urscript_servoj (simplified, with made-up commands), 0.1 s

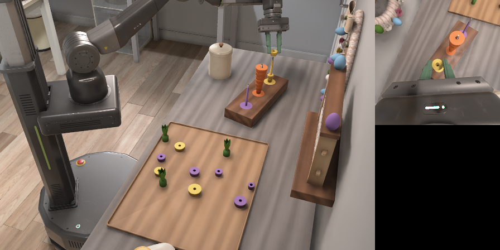R joints -11 70 27 -33 94 -72, 788 -39 189, -6 -57 -82, -99 11 0, 27. Torso joints 412. Base. Camera 229 -1293 934, 13 76 -64, 98 -18 -1
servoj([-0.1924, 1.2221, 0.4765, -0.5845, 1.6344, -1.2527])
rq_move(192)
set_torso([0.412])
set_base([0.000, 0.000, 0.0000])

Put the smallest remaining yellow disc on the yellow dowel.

servoj([-0.1919, 1.2235, 0.4803, -0.5846, 1.6299, -1.2504])
rq_move(255)
